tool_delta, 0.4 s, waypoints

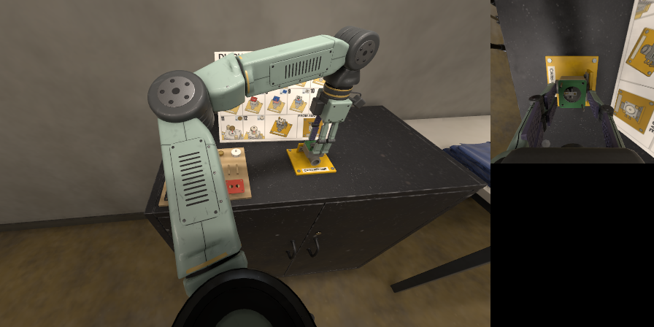R 219 338 433, -1 100 1, -10 -1 100, 54. Camera 422, 0 71 71, 100 0 0

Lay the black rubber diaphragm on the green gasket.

R501500490500500500501
